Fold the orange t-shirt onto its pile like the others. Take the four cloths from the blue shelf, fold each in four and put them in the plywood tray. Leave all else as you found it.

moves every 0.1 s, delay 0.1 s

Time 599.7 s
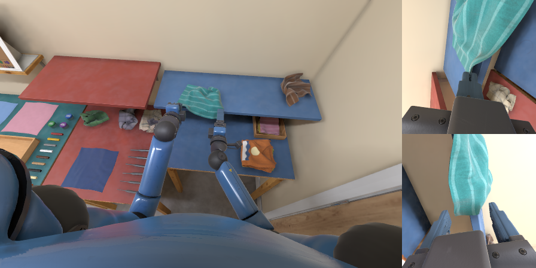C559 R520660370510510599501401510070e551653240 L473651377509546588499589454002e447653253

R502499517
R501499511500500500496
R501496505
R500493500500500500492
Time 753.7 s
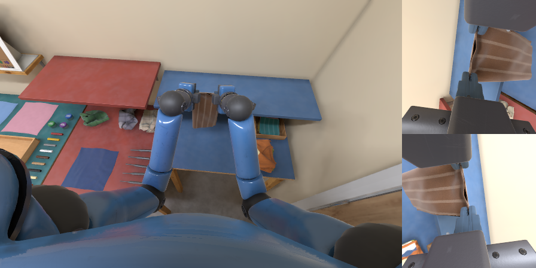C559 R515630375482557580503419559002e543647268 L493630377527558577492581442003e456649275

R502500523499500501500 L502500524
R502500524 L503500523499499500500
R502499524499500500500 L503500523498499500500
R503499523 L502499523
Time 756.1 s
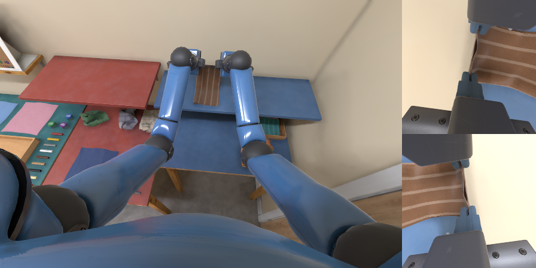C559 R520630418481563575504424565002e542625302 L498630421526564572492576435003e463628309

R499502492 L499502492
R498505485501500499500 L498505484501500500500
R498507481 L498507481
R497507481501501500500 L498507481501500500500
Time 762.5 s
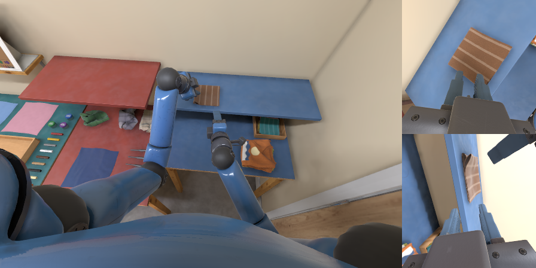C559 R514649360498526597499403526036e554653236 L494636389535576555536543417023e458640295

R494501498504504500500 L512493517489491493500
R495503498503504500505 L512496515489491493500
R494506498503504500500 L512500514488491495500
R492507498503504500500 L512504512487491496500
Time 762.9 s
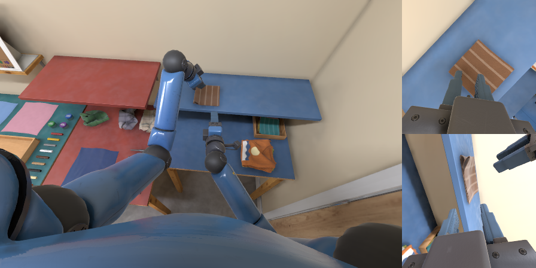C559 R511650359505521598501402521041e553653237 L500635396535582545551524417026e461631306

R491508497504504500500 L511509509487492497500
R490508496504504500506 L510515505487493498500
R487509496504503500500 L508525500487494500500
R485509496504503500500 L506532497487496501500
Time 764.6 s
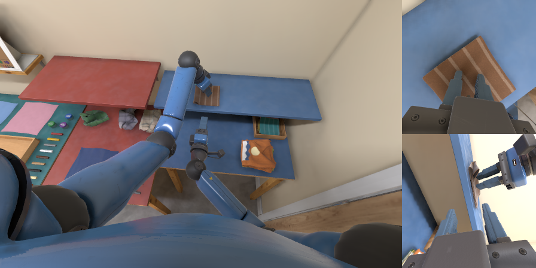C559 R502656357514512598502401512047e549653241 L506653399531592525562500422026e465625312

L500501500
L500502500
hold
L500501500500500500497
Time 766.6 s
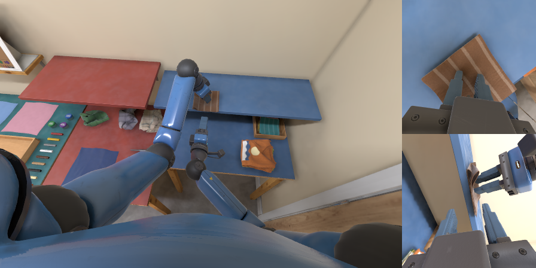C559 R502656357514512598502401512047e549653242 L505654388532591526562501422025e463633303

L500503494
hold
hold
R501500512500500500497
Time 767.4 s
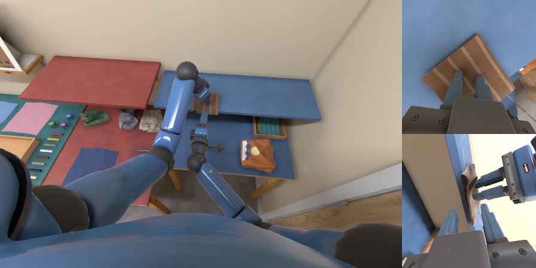C559 R503656367514512598502401512042e544652248 L505654386532591526562501422025e463634302

R502499514500499500494
R501500510
R501500506
R500500503
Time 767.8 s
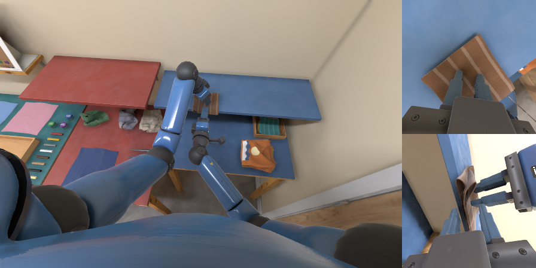C559 R503655372514512598502401512036e543652250 L505654386532591526562501422025e463634302

hold
hold
R500499500500500500494
hold
hold
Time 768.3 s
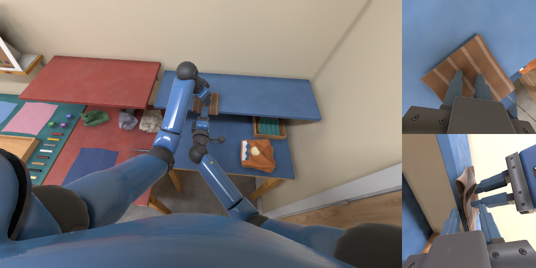C559 R504655373514512598502401512036e543652251 L505654386532591526562501422025e463634302

hold
hold
hold
hold
hold
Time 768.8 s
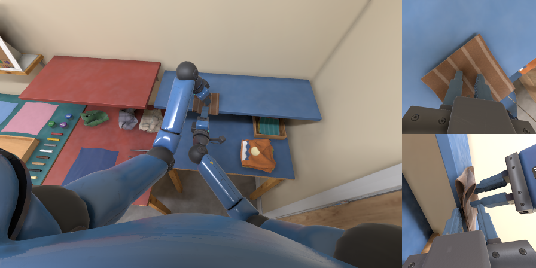C559 R504655373514512598502401512030e543652251 L505654386532591526562501422025e463634302

R500500500500500500492
hold
R500500500500500500493
hold
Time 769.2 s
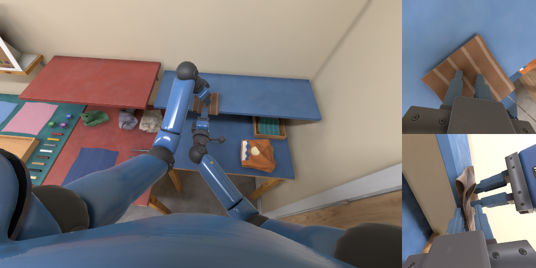C559 R504655373514512598502401512016e543652251 L505654386532591526562501422025e463634302

R500500501500500500494
hold
R500499500500500500497
hold
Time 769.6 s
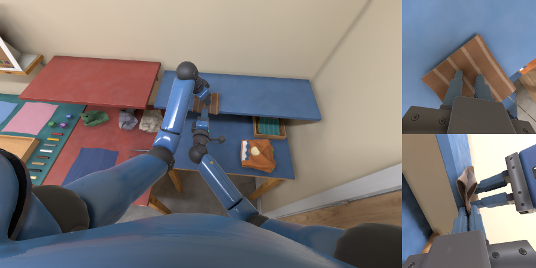C559 R504655373514512598502401512004e543652251 L505654386532591526562501422025e463634302

hold
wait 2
R500500501500500500490
hold
hold
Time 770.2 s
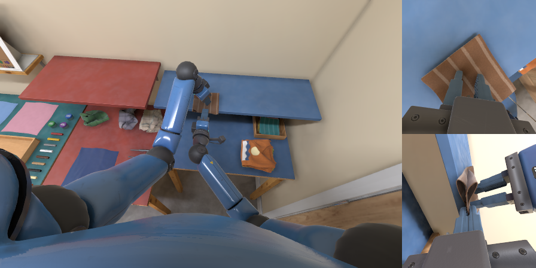C559 R504655373514512598502401512004e543652251 L505654386532591526562501422025e463634302

hold
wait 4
L499496499500499500500
L497489499500498499500
L496485500
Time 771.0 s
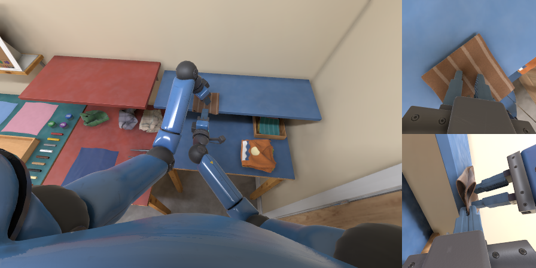C559 R504655373514512598502401512004e543652250 L504652386532591526564500423025e463634302

R500499499 L494485499500498499500
R501499496 L489486497502496498500
R502498493 L482486495504494497500
R503496488499499500500 L475486493504493496500
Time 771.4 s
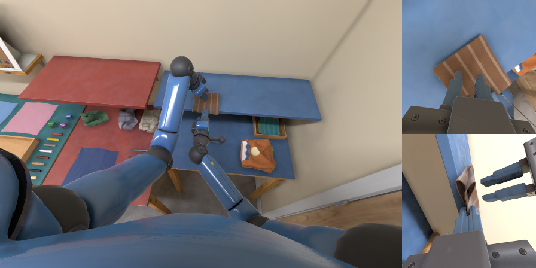C559 R504655371514512598502401512004e544652249 L499646385533589531568500427025e461635301

R504495484 L470486491504493496500
R506496482 L467488489504493496500
R507496482500500500500 L466490488504493496503
R509496482499500500500 L469492487504493496500
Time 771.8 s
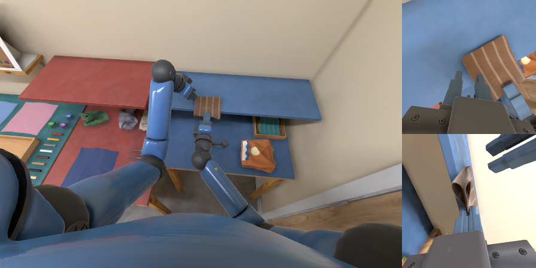C559 R506653365513513598501401513004e547653245 L487641381534585539575500434025e456639297

R511496481498500500500 L474495486504493496500
R514496480498500500500 L479498486504492497500
R517496479498500501500 L483500485504492498500
R519497480498500501500 L485501484503493498500
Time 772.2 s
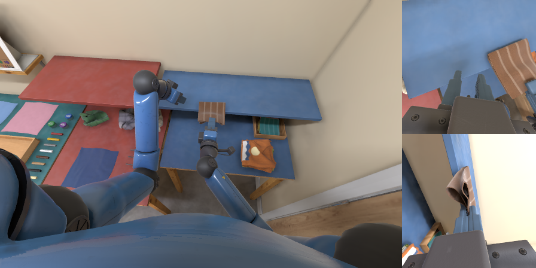C559 R511651356512516598502401516004e553653237 L476639375534581549582500443028e450644288

R519498482498500500500 L486502483503493498500
R519499485497500500500 L486503482504493498500
R520499487496501500500 L486504481504493498500
R521499488495501501500 L488505481504493498500
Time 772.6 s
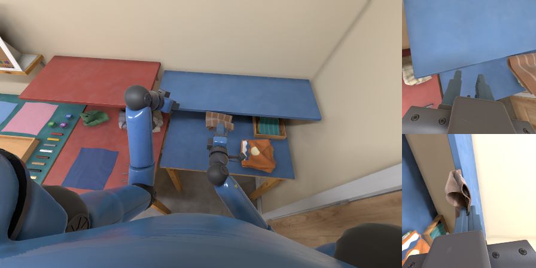C559 R520651349512521597502402520004e559653229 L469640367531577557588500452028e447649277

R521500489495500501500 L490507480504493498503
R522500490496500500500 L492510478504493498500
R522500491496500500500 L494511479503493498500
R514500495 L497506487502496499500
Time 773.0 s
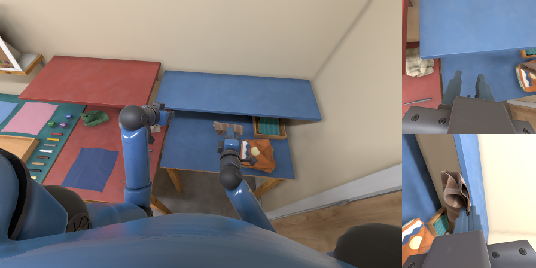C559 R530651344512527595503404527004e563651221 L465644358527572564592500462028e446652261

hold
hold
L500501502
hold
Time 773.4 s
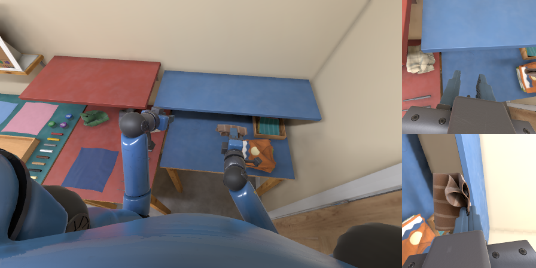C559 R532651343512529595503404528004e563651219 L464645356526571566593500464031e446653255

hold
hold
hold
hold
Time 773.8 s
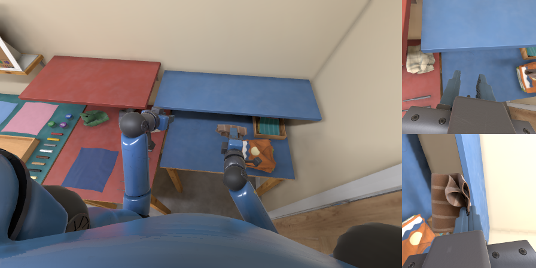C559 R532651343512529595503404528004e563651219 L464645356526571566593500464031e446653255

hold
hold
hold
hold
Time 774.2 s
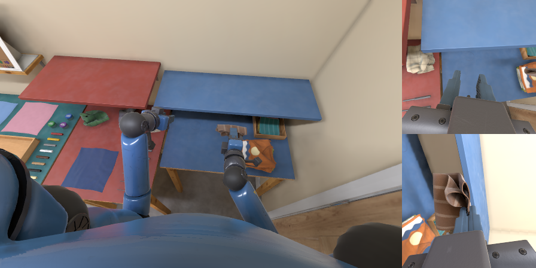C559 R532651343512529595503404528004e563651219 L464645356526571565593500464031e446653255

hold
hold
hold
hold
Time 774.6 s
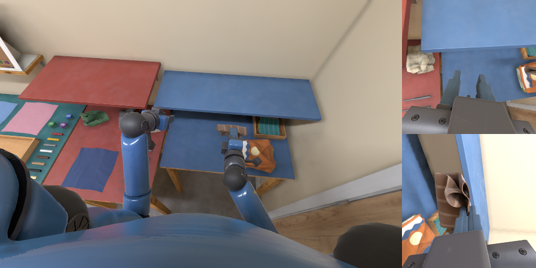C559 R532651343512529595503404528004e563651219 L464645356526571566593500464031e446653255

hold
hold
hold
hold
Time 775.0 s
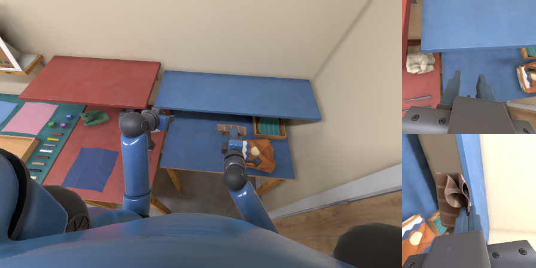C559 R532651343512529595503404528004e563651219 L464645356526571565593500464031e446653255

hold
hold
hold
hold
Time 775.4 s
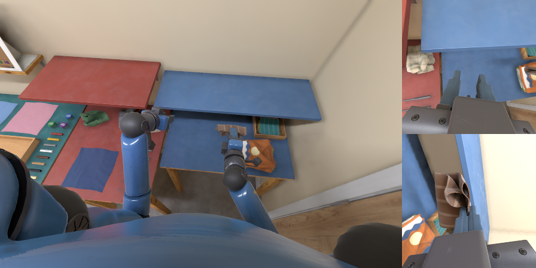C559 R532651343512529595503404528004e563651219 L464645356526571565593500464031e446653255

hold
hold
hold
hold
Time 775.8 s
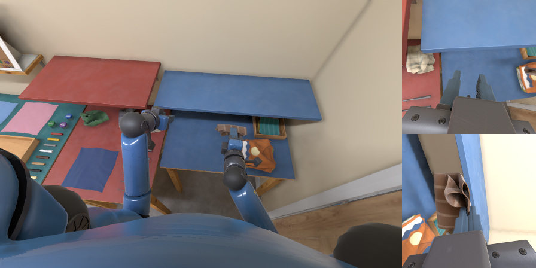C559 R532651343512529595503404528004e563651219 L464645356526571565593500464031e446653255

hold
hold
hold
hold
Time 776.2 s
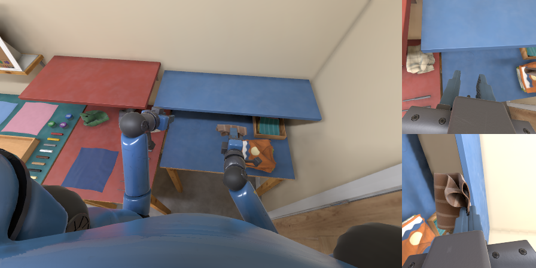C559 R532651343512529595503404528004e563651219 L464645356526571565593500464031e446653255

hold
hold
L500501500
R500504500e500505500 L500505500e500505499
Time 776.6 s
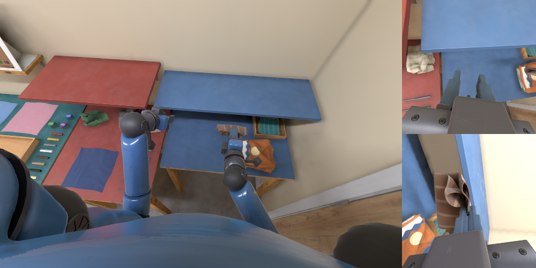C559 R532651343512529595503404528004e563651219 L464645356526571565593500464031e446653255

R500511500e500512500 L500511499e500512500
R500517500e500518500 L500516500e500518500
R500521500e500520500 L500520500e500520499
R500525500e501520499 L500525500e500521496
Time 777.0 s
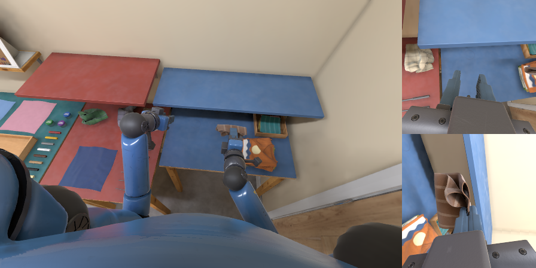C559 R532651343512529595503404528004e563651219 L464645356526571566593500464031e446653254

R500525499e501520499 L500525500e500520496
R500521499e500520500 L500521500e500520499
R500519500e500520501 L500519500e500520500
R500520500e500520501 L500519500e500520500
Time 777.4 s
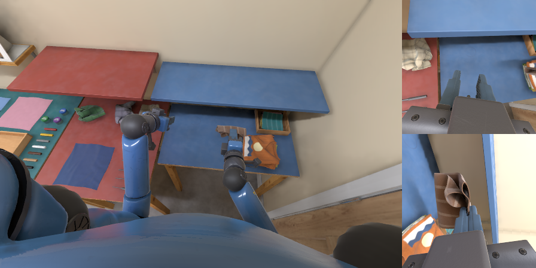C559 R532652343512529595503404528004e563650218 L464647356526571566593500464031e446652253

R500519500e500520501 L500519500e500520500
R500519500e500520501 L500519500e500520500
R500519500e500520501 L500519500e500520500
R500519500e500520500 L500519500e500520500
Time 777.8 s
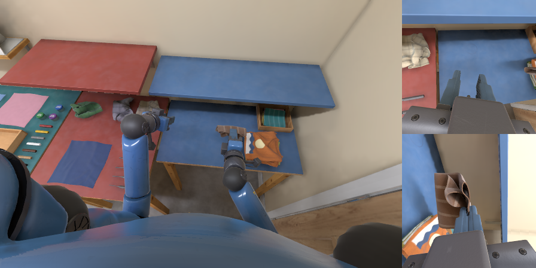C559 R532653343512529595503404528004e563650218 L464647356526571566593500464031e446652253

R500518500e500520500 L500519500e500520500
R500519500e500520500 L500519499e500520500
R500521499e500520500 L500520499e500520499
R500520499e500520500 L500519500e500520500
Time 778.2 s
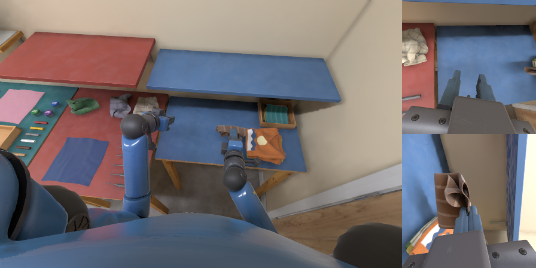C559 R532653343512529595503404528004e563651218 L464647356526571566593500464031e446653253

R500518500e500520501 L500518500e500520501
R500515500e499520502 L500515500e500520503
R500510500e499517502 L500511500e500516504
R500504500e499509501 Le500508503
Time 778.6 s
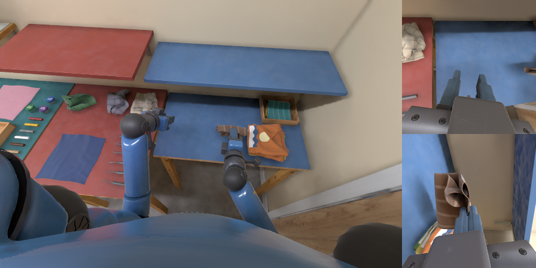C559 R532651343512529595503404528004e563651219 L464645356526571565593500464031e446653255

hold
hold
hold
hold
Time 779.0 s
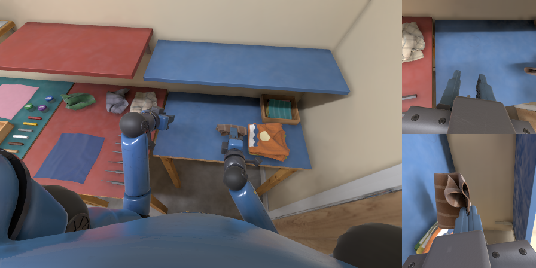C559 R532650343512529595503404528004e563651219 L464645356526571566593500464031e446653255

R518498513
R535496526499500500500
R541495530
R540495530
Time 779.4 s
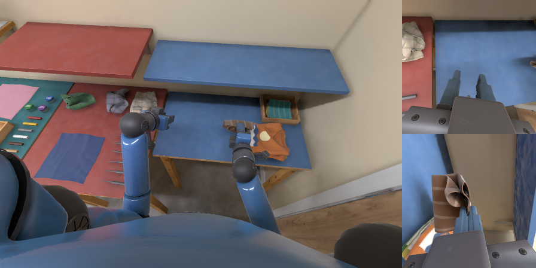C559 R542649350511529595503404529004e559651220 L464645356526571566593500464031e446653255

R539496529
R538496528
R537497528
R537499527
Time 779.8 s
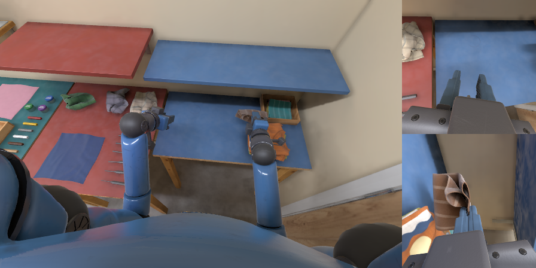C559 R559647363511529595503404529004e553653229 L464645356526571565593500464031e446653255

R536500526
R535500526
R534500526
R534501525
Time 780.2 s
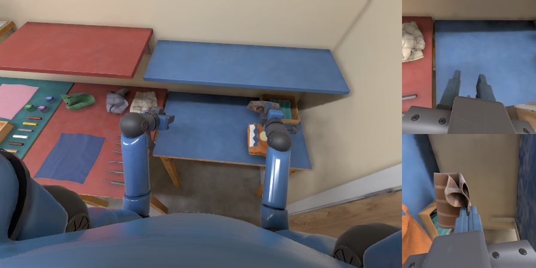C559 R576647377511529595503404529004e555653246 L464645356526571565593500464031e446653255

R533501524
R532501524
R531501524
R529501524
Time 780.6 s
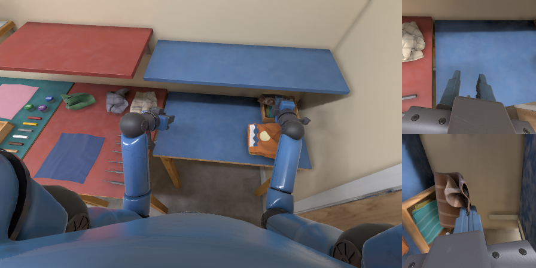C559 R591648388511529595503404529004e560650258 L464645356526571565593500464031e446653255

R526502523
R524503523
R523504523
R521505524
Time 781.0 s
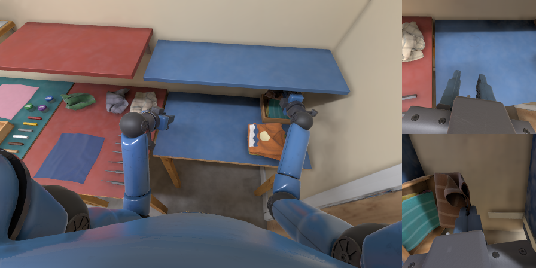C559 R601649397512529595503404529004e564647267 L464645356526571565593500464031e446653255

R519508524
R517511523
R514512519
R511511515499501500500
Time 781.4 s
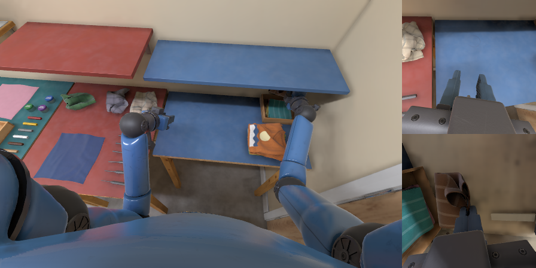C559 R609653408512529595503404529004e570642278 L464645356526571565593500464031e446653255

R507510511
R503509508498500501500
R501509505497500501500
R501509504497500500500
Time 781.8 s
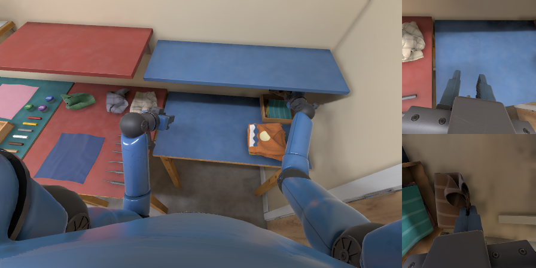C559 R612658413512532594504405532004e573637284 L464645356526571565593500464031e446653255

R501510503498500500500
R501509502498500500500
R500505501
hold
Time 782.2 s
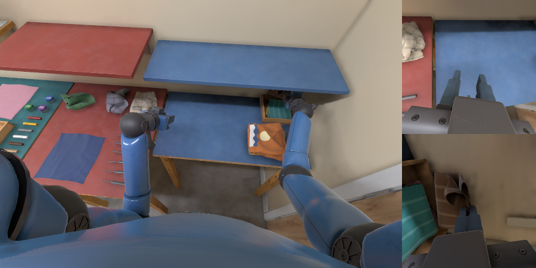C559 R612662414512534593504406534004e574636286 L464645356526571565593500464031e446653255

hold
hold
hold
hold
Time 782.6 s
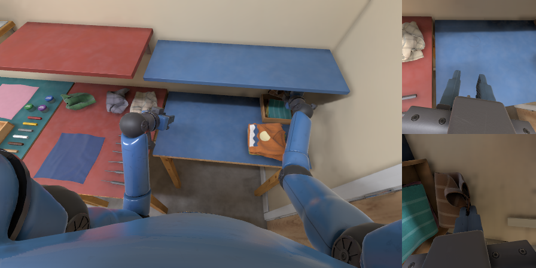C559 R612662414512534593504406534004e574636286 L464645356526571565593500464031e446653255

hold
hold
hold
R501503501499500500500
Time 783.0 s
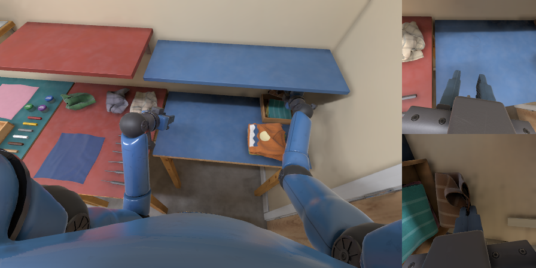C559 R612662414512534593504406534004e574636286 L464645356526571565593500464031e446653255

R501507503498500501500
R501508502497500501500
R500508500497499500500
R500506498496499500500
